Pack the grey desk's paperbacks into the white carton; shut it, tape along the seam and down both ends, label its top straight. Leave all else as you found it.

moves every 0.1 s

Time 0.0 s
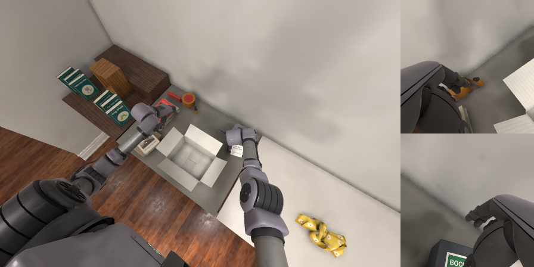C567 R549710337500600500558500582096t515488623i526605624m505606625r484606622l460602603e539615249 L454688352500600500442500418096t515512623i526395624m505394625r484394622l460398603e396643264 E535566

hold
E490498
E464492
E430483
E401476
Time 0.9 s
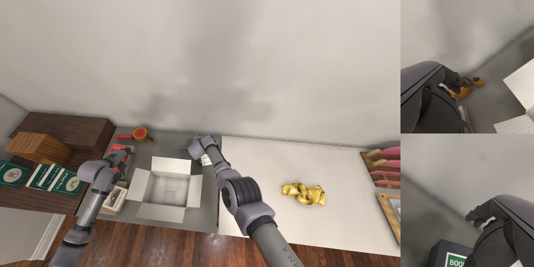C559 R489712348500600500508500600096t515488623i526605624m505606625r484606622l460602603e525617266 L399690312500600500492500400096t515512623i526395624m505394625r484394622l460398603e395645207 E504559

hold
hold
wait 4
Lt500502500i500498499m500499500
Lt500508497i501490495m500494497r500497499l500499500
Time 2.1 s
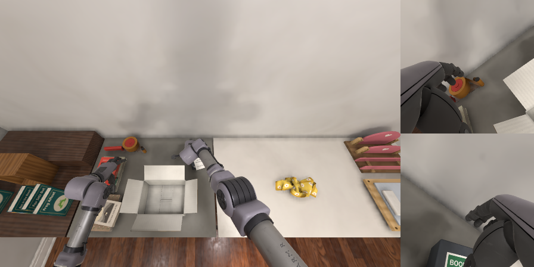C558 R481713347500600500501500600096t515488623i526605624m505606625r484606622l460602603e523617268 L394690305500600500499500400096t515533611i528372610m505374612r482376610l458388597e397645200 E500558

Lt500505495m500492493r499493494
Lr499495496l499495494
Ll499496495
hold
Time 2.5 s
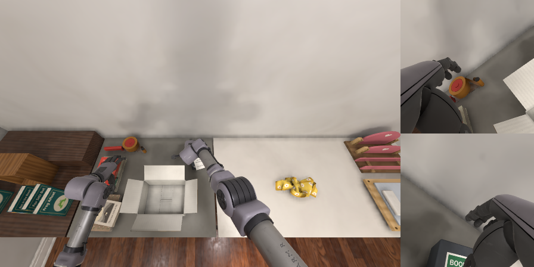C558 R481713347500600500501500600096t515488623i526605624m505606625r484606622l460602603e523617268 L394690305500600500499500400096t515538607i529368605m505366605r481368603l455377584e397645200 E500558

R502501502501501500500
R505501505503501501500
R509503508505502502500
R513502513507503503500
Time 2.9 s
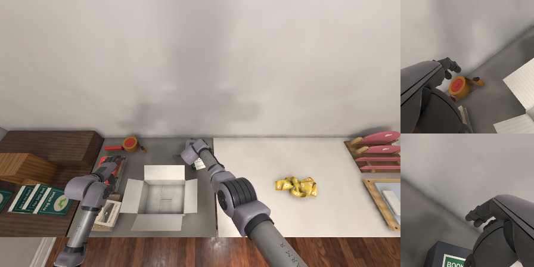C558 R483713349499600504503496600096t515488623i526605624m505606625r484606622l460602603e524619267 L394690305500600500499500400096t515538607i529368605m505366605r481367602l455375582e397645200 E500558

R517504514509504503500
R522504516511504504500
R527504517513504504500
R532502516515503504500
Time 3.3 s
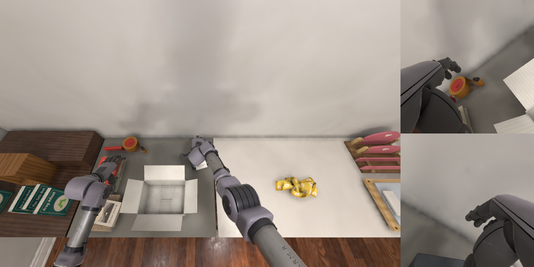C558 R492714356494598519509482598096t515488623i526605624m505606625r484606622l460602603e528626263 L394690305500600500499500400096t515538607i529368605m505366605r481367602l455375582e397645200 E500558

R535500513516503504500
R540498510518503504500
R542495507519501503500
R544492501520499502500
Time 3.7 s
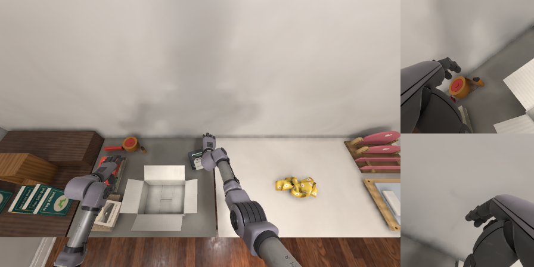C558 R505714361491592539513462592096t515488623i526605624m505606625r484606622l460602603e535638252 L394690305500600500499500400096t515538607i529368605m505366605r481367602l455375582e397645200 E500558

R546488495520498502500
R545483488520495501500
R542479480520492500500e525526455
R538475472520489500500e526524451
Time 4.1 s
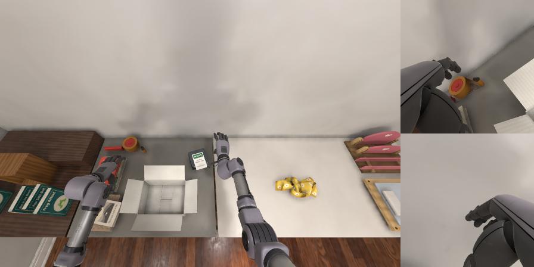C558 R525707358486575564508436576096t515488623i526605624m505606625r484606622l460602603e545649236 L394690305501600500499500400096t515538607i529368605m505366605r481367602l455375582e397645200 E500558

R532471473516486501500e526517458
R529468478512483502500
R527468480506480502500
R526475475500479501500
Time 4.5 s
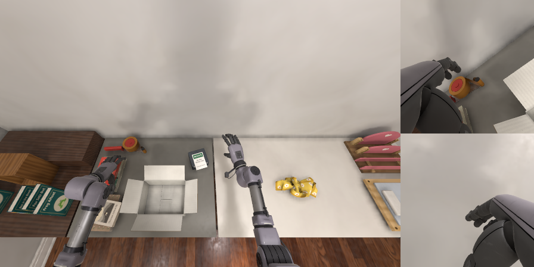C558 R536694348469563571493424564096t515488623i526605624m505606625r484606622l460602603e556655222 L394691305501600500499500400096t515538607i529368605m505366605r481367602l455375582e397645200 E500558

R524481469494480499500
R525487466488482497500
R527491465484485495500
R530494464480490493500
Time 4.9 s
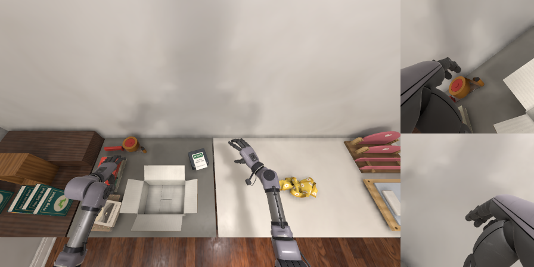C558 R546689333456573551473434570096t515488623i526605624m505606625r484606622l460602603e569655213 L394691305501600500499500400096t515538607i529368605m505366605r481367602l455375582e397645200 E500558

R532494464478495492500
R534493465478500490500
R537492467478504489500
R537490470479508489500
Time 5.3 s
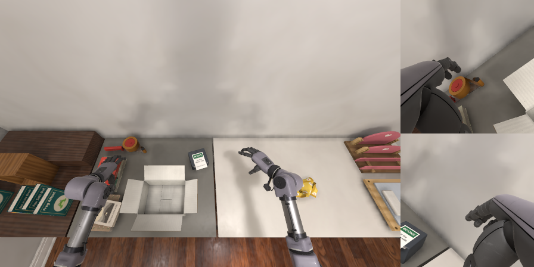C558 R560686318466591525464463586096t515488623i526605624m505606625r484606622l460602603e580653205 L394691305501600500499500400096t515538607i529368605m505366605r481367602l455375582e397645200 E500558

R537488473482511489500
R535485475485513489500
R533484477487515490500
R530482481490516490500
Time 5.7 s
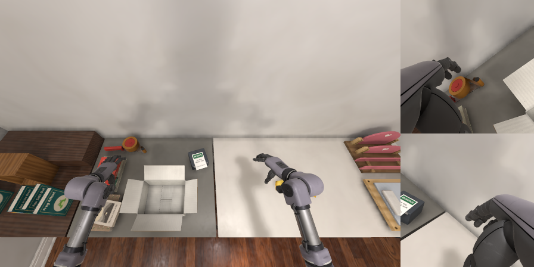C558 R574682307481598509475486596096t515488623i526605624m505606625r484606622l460602603e588649199 L394691305501600500499500400096t515538607i529368605m505366605r481367602l455375582e397645200 E500558

R526482484492515491500
R522483486494514492500
R519484488496513494500
R515487490498511495500
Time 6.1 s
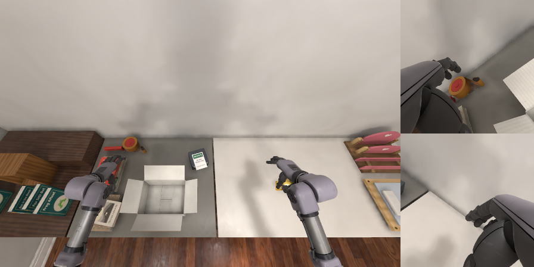C558 R585674299494600501497499600096t515488623i526605624m505606625r484606622l460602603e593647196 L394691305500600500499500400096t515538607i529368605m505366605r481367602l455375582e397645200 E500558

R511490493499508496500
R506493496499505498500
R503496498
R502499499500501499500
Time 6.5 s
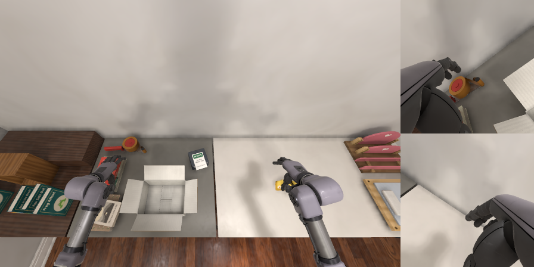C558 R589671297498600500506500600096t515488623i526605624m505606625r484606622l460602603e595646195 L394691305500600500499500400096t515538607i529368605m505366605r481367602l455375582e397645200 E500558

R500500500
R499500500500500500500
hold
B501501503
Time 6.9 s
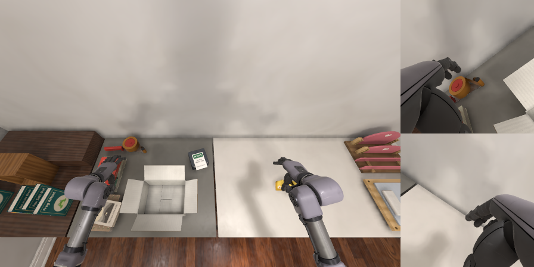C558 R589671297498600500506500600096t515488623i526605624m505606625r484606622l460602603e595646195 L394691305500600500499500400096t515538607i529368605m505366605r481367602l455375582e397645200 E500558

B503507513
B506516530
B509526547
B512533561
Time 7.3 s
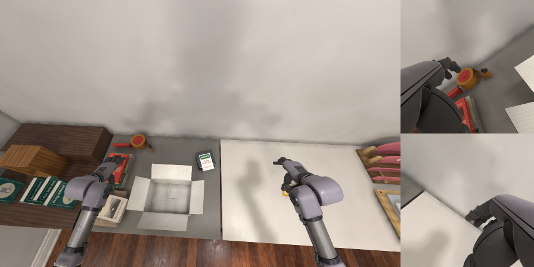C558 R589670297498600500506500600096t515488623i526605624m505606625r484606622l460602603e595646195 L394691305500600500499500400096t515538607i529368605m505366605r481367602l455375582e397645200 E500558

B513537568
B514538571
B513535566
B511530558
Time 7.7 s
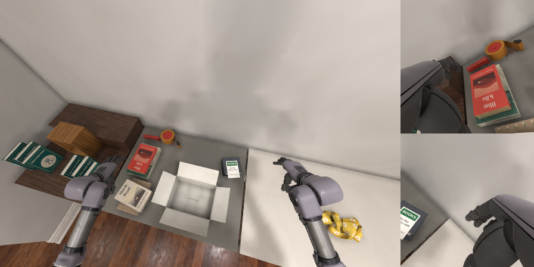C558 R589671297498600500506500600096t515488623i526605624m505606625r484606622l460602603e595646195 L394690305501600500499500400096t515538607i529368605m505366605r481367602l455375582e397645200 E500558

B508523544
B505514528
hold
hold
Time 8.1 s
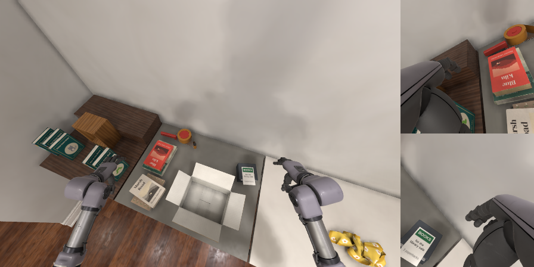C558 R589671297498600500506500600096t515488623i526605624m505606625r484606622l460602603e595646195 L394690305501600500499500400096t515538607i529368605m505366605r481367602l455375582e397645200 E500558

hold
hold
hold
hold
hold
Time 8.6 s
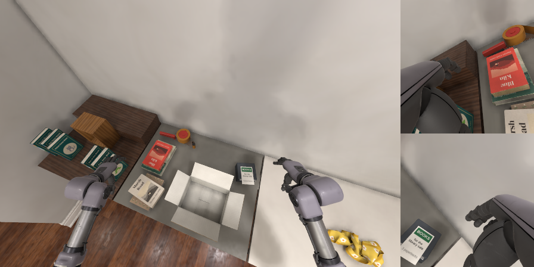C558 R589671297498600500506500600096t515488623i526605624m505606625r484606622l460602603e595646195 L394691305500600500499500400096t515538607i529368605m505366605r481367602l455375582e397645200 E500558

R500503500 L500503500
R500508500e500508500 L500508500e500508500
R500516500e501517500 L500516500e499517500
R500522500e501523500 L500522500e499523500
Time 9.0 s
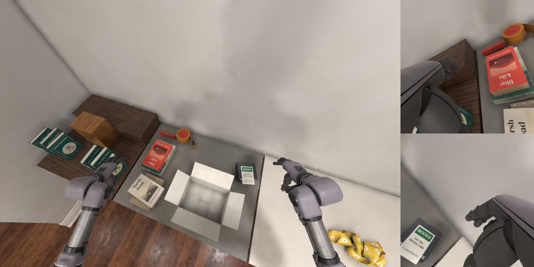C558 R589671297498600500506500600096t515488623i526605624m505606625r484606622l460602603e595646194 L394691305500600500499500400096t515538607i529368605m505366605r481367602l455375582e397645200 E500558

R500526500e498524499 L500526500e502524500
R500527500e497524499 L500528500e503524500
R500524500e498523499 L500524500e501522500
R500521500e500521500 L500521500e500521500
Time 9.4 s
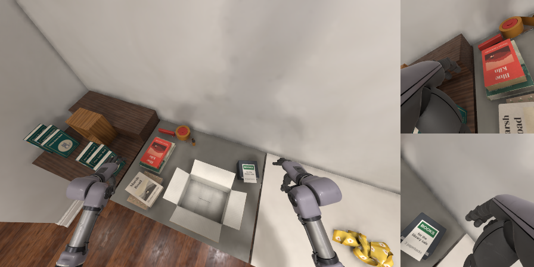C558 R589672297498600500506500600096t515488623i526605624m505606625r484606622l460602603e594646194 L394692305500600500499500400096t515538607i529368605m505366605r481367602l455375582e398646200 E500558

R500522500e500522500 L500521500e499522500
R500522500e500522500 L500522500e500522500
R500522500e500522500 L500522500e500522500
R500522500e500522500 L500522500e500522500
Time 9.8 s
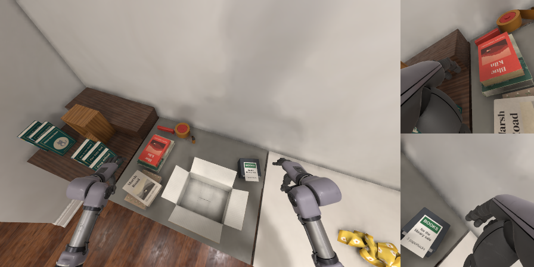C558 R589672297498600500506500600096t515488623i526605624m505606625r484606622l460602603e594647194 L394692305500600500499500400096t515538607i529368605m505366605r481367602l455375582e398647200 E500558

R500521500e500522500 L500521500e499521500
R500522500e500522500 L499522500e499522500
R500520500e501522501 L500520500e498522500
R500515500e504520502 L500516500e496520500
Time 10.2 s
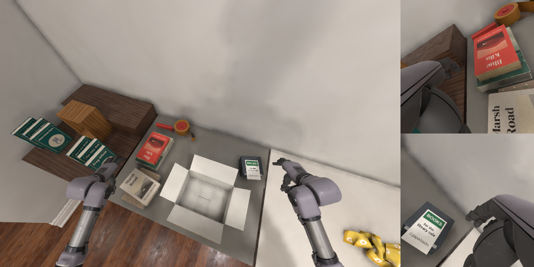C558 R589672297498600500506500600096t515488623i526605624m505606625r484606622l460602603e594646194 L394692305500600500499500400096t515538607i529368605m505366605r481367602l455375582e398646200 E500558

R500507500e503512502 L500508500e497512500
hold
hold
hold
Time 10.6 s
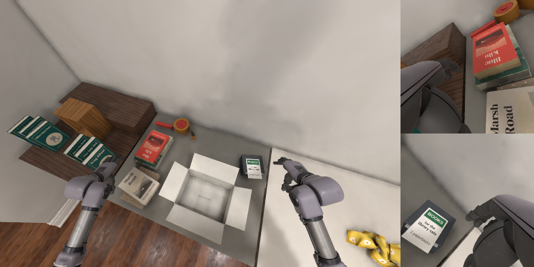C558 R589670297498600500506500600096t515488623i526605624m505606625r484606622l460602603e595646195 L394690305500600500499500400096t515538607i529368605m505366605r481367602l455375582e397645200 E500558

hold
R500501500 L506505498499504500500i500501501m500501501r500502501l500501502
L512509495499509500500t500497502i499504504m500505504r501505504l501504505
L518512493498514500500i499505505m500506505r501506505l501504505
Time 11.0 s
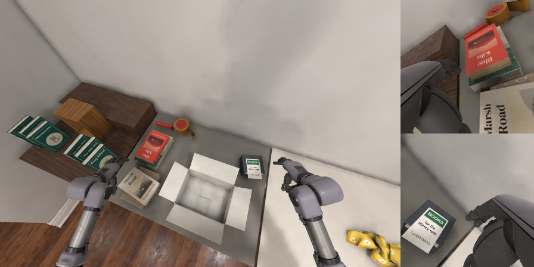C558 R589670297498600500506500600096t515488623i526605624m505606625r484606622l460602603e595646195 L397693304500600499491499400096t515537607i529370607m505369608r481370605l456378585e398646200 E500558

L520513492498516500500t500499501i500501501m500501501
L522514492499517500500t500493505i500504503m500503502
L523514492500517500500t500499501i500502501m500501501
L523512492501517500500t500496503i500504502m500502501
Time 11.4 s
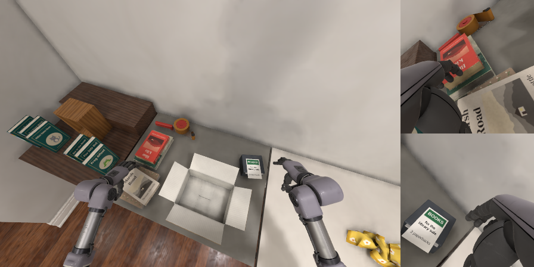C558 R589671297498600500506500600096t515488623i526605624m505606625r484606622l460602603e595646195 L406698300499600498467498406096t515533611i528374610m505372610r482373607l456379587e402648199 E500558

L523511493501517499500t500501499i500499500m500501501
L520509494501515499500t500501499i500499500
L516507495501512499500
L509504497
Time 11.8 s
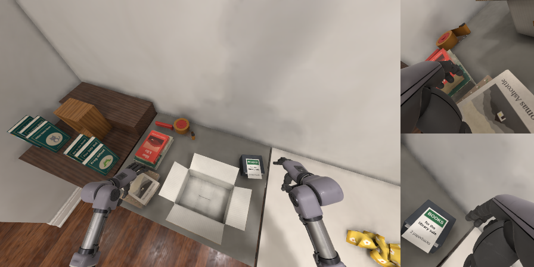C558 R589670297498600500506500600096t515488623i526605624m505606625r484606622l460602603e595646195 L414702298500600500449500414096t515533610i528373610m505373611r482373607l456379587e405650198 E500558

L503502499500502499500
hold
hold
L500510500
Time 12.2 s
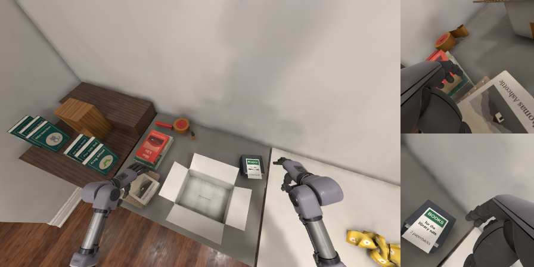C558 R589671297498600500506500600096t515488623i526605624m505606625r484606622l460602603e595646195 L414702298500600500449500414096t515533610i528373610m505373611r482373607l456379587e406650198 E500558

L500521500
L500528500
L500529501
L499526501
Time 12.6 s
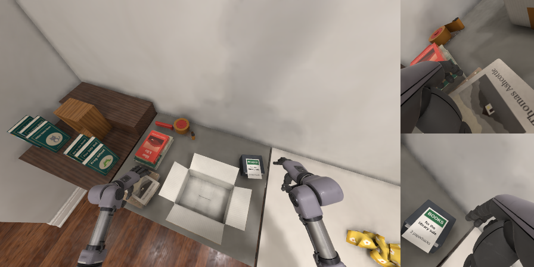C558 R589671297498600500506500600096t515488623i526605624m505606625r484606622l460602603e595646195 L414713298501600500449500414096t515533610i528373610m505373611r482373607l456379587e409651200 E500558

L500521500
L500512500
hold
hold
